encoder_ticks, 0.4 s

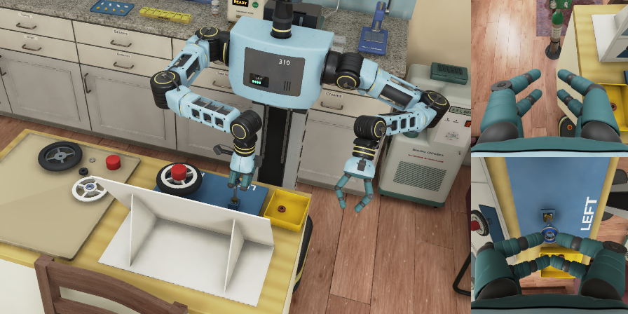R joints 84 13 -83 87 -97 95 73, 458 15 101, 0 0 -100, -100 0 0, 13, tips 19 -14 110, 19 15 109, -19 6 108, -19 -5 108. L joints -17 74 19 136 54 -70 131, 469 333 141, 65 -1 -76, -1 -100 0, 24, tips 19 20 130, 19 -21 131, -19 -20 131, -19 20 131. Torso joints 690. Base. Camera 1494 293 1112, -73 -21 -64, -31 95 4
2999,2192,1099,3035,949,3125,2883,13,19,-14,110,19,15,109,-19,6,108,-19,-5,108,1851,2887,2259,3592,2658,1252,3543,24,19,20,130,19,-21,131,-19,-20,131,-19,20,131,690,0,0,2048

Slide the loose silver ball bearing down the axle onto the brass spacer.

2987,2194,1089,3035,939,3112,2881,0,19,-10,107,19,8,104,-19,2,105,-19,-1,104,1851,2887,2259,3592,2658,1252,3543,24,19,20,130,19,-21,131,-19,-20,131,-19,21,131,690,0,0,2048
